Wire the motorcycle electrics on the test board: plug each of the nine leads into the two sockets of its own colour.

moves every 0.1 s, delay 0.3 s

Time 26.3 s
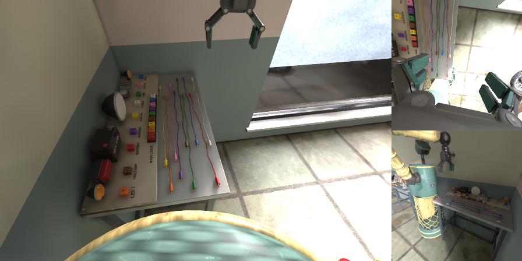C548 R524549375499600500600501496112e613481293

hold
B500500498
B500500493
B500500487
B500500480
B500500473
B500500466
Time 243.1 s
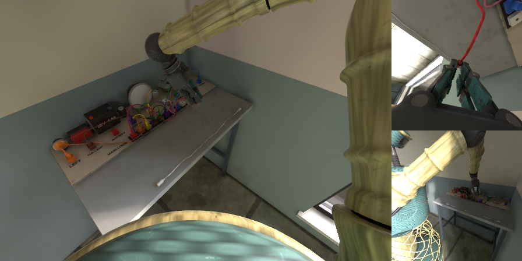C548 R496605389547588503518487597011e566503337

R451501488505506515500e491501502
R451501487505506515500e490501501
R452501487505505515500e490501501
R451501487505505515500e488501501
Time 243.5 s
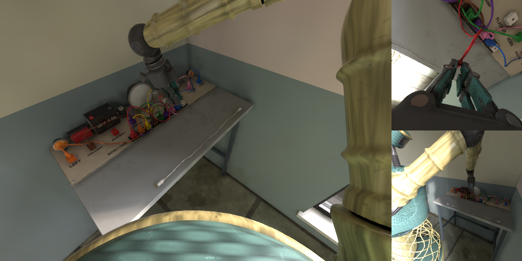C548 R476603384527596507530485594011e563503337

R451501487505505515500e486500500
R451502487505506516500e484499499
R451502487505506516500e483498499
R450502487505505516500e480497498
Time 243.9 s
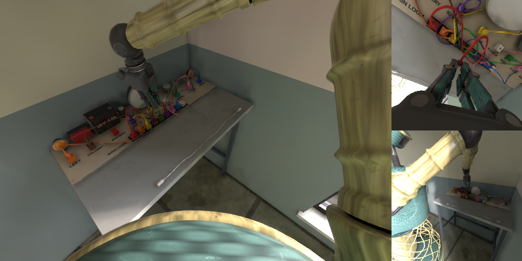C548 R454603379507599513541485590011e558503337

R451503487506506515500e477496495
R453505487506506515500
R460511490505506515500
R470519494505506514500
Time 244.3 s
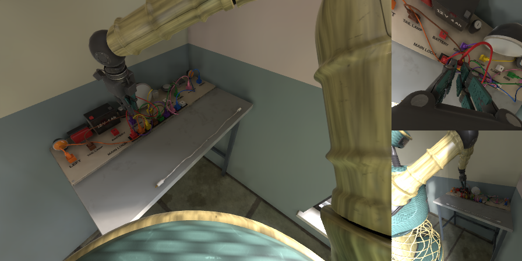C548 R435603374488597520551489585011e549502337

R482528499505505513500e477494492
R491534502505505512500e477496492
R496531503504504510500
R498523502502503507500
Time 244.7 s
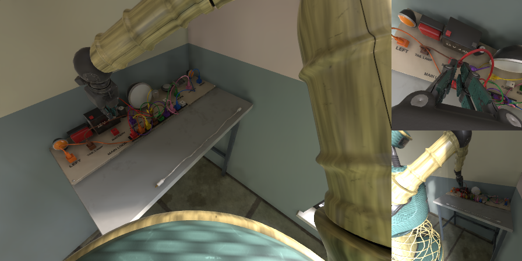C548 R415607370468590531562495579011e537498333

R499512501
R501506500
hold
hold
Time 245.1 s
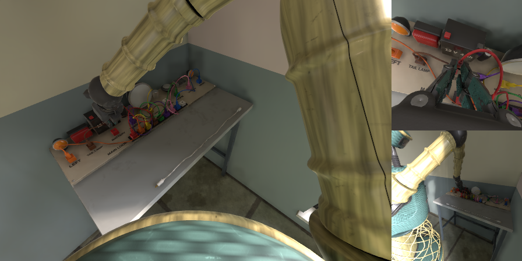C548 R412619371458582538567500574011e529497330

R500500499501500500500
R500501500
R500507499
R500514499
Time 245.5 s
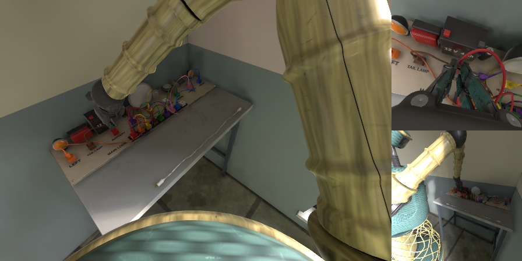C548 R412621371458582538567500574011e528498330

R500519499501500500500
R500521499
R500517499
R500512499
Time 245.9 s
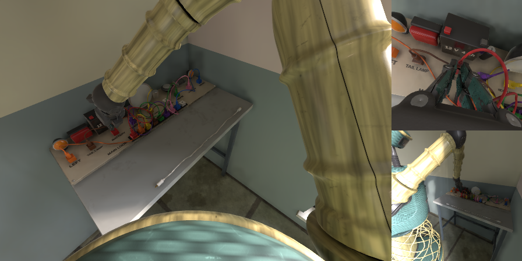C548 R412624371457582539567500574011e526499331

R500509499
R500506500
R500504500
hold
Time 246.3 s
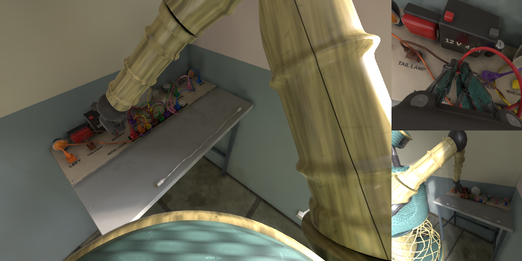C548 R412631370458582539567499574011e524503333

hold
R500504500499500499500
R500508500
R500510500499500499500
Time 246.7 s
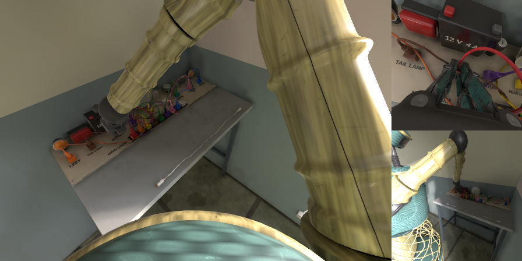C548 R412633370457581540567499574011e524504334

R500510499499500498500
hold
R500510499498500498500
hold
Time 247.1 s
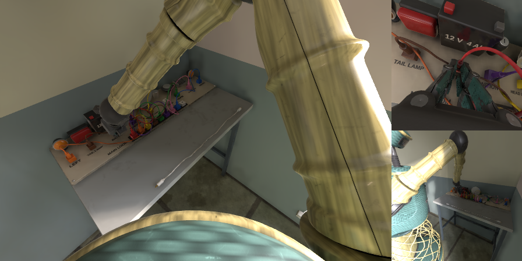C548 R412634371457581539567499574011e523505335

hold
R500504500499500499500
R499500499500500500500
R499499500
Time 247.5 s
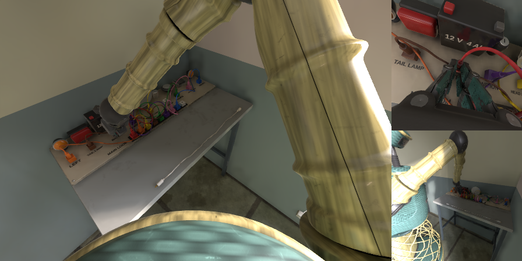C548 R412634371457581539567500574011e523505335

hold
hold
R500499499501499501512
hold
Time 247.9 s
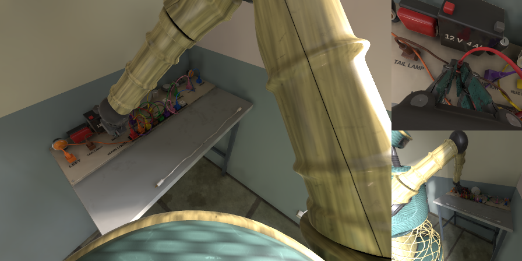C548 R412634370458582539568500574011e523505334

R500499500500500500500
hold
R502497498
R506490495
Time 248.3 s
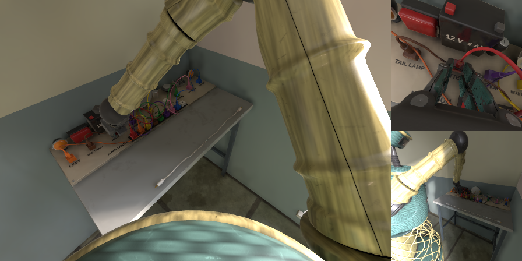C548 R412634370457581540567499574023e524505335

R511480491499499500500
R516470487498497498500
R518465485496495496500e524471481
R518463485495493494500e541487498
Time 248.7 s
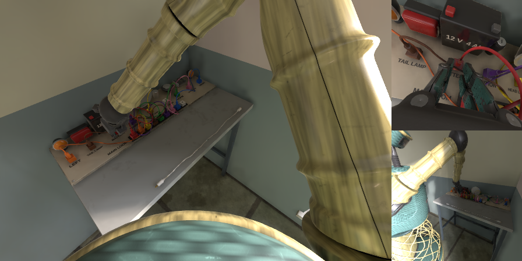C548 R414631369457581539567500574023e525503333

R520463485494491493500e552501511
R522462485493490491500e554508515
R521461484493489491500e548511513
R516467486495490492500e535509508
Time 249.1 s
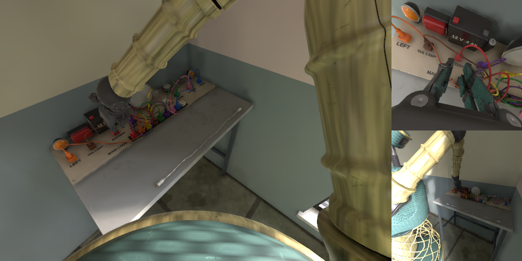C548 R422615363460586531561499580023e536493328

R511477491496493494500
R505489496
R501497499499499499500
hold
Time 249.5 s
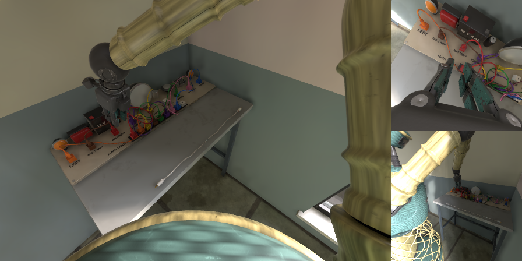C548 R430600356466592519548500587023e556495332

hold
hold
R501500501500499499531
R510502505499497497500
R521503511497495495500
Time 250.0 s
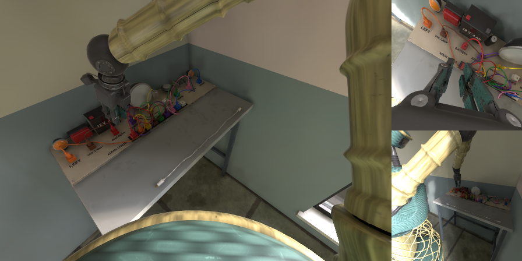C548 R431598356468593517547500588023e559496332

R535505518496491492500e527521515
R544507523495488489500e530524516
R547508525495486487500e526522512
R547507525496486486500e520517508
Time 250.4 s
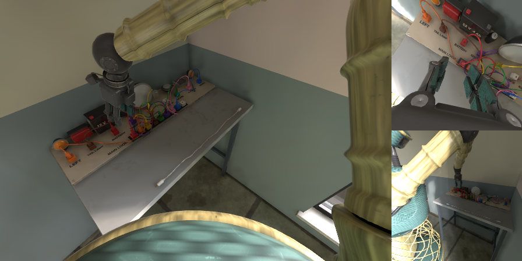C548 R435599358471595514543500590056e563499334

R547507525497486486500e516513506
R547508525498486486500e512509504
R547508525499487485500e509506502
R546508524499487485500e508503500
